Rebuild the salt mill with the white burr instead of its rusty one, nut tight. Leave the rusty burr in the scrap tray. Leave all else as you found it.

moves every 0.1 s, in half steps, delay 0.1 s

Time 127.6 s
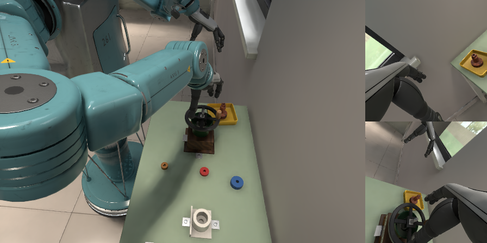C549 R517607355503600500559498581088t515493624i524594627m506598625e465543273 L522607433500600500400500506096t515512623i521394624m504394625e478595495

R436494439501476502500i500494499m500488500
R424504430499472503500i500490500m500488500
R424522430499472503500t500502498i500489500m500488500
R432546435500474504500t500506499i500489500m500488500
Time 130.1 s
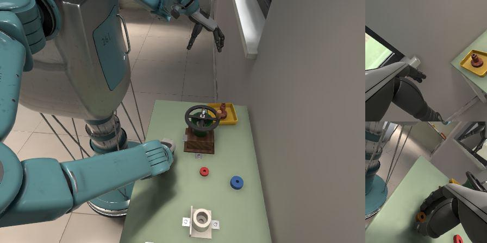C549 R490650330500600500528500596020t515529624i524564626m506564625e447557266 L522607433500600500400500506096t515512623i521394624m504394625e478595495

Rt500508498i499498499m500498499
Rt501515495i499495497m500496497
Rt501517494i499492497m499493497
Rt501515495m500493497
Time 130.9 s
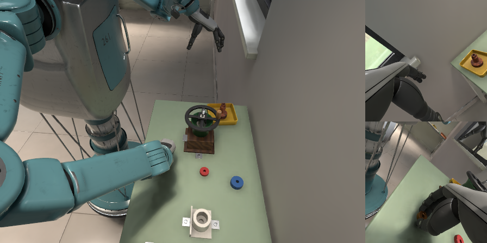C549 R490649330500600500528500596013t515533623i524561625m506562625e447557265 L522607433500600500400500506096t515512623i521394624m504394625e478595495

R501430502
R504408503
R508396507
R514392513
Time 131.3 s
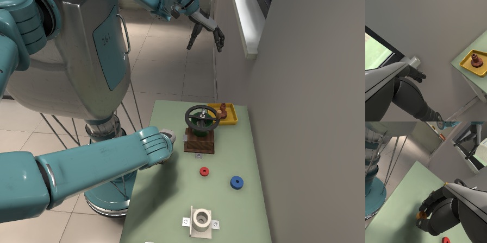C549 R490634330500600500528500596013t515533623i524561625m506562625e439552263 L522607433500600500400500506096t515512623i521394624m504394625e478595495

R521392521
R534402532e527474503
R549418546
R564442558
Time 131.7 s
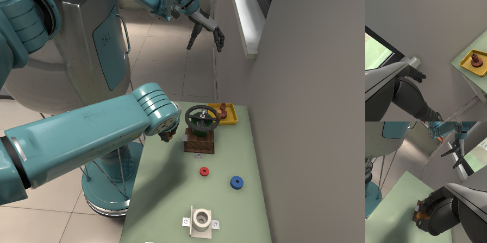C549 R496612335500600500528500596013t515533623i524561625m506562625e444546264 L522607433500600500400500506096t515512623i521394624m504394625e478595495

R575470568
R578492571
R573506569
R557512553
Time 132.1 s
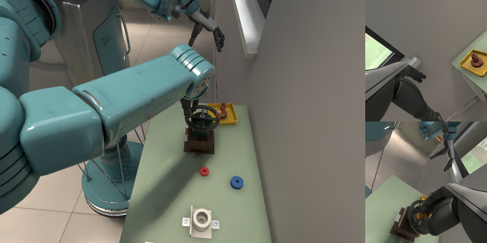C549 R511606349499600500528500596013t515533623i524561625m506562625e465543273 L522607433500600500400500506096t515512623i521394624m504394625e478595495

R534518532
R515516515
R505510504t503513496i498492498
hold
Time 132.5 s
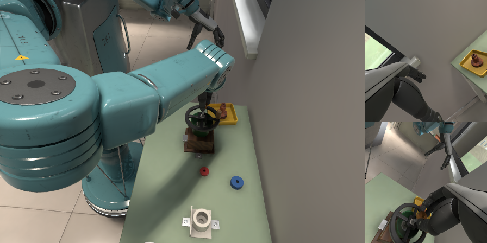C549 R518609356500600500528500596013t515533623i524561625m506562625e471545277 L522607433500600500400500506096t515512623i521394624m504394625e478595495

hold
hold
R499504498e500496500
R501510497e500498500
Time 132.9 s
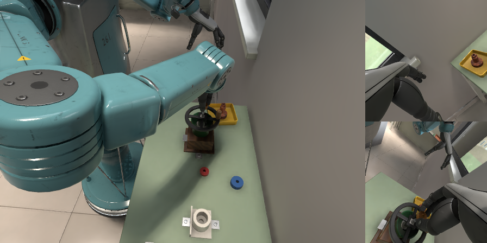C549 R518610356500600500528500596013t516533624i524562625m506561625e471544277 L522607433500600500400500506096t515512623i521394624m504394625e478595495

R501512497e500502500
R499512498
R500510500
R500508500t500513496
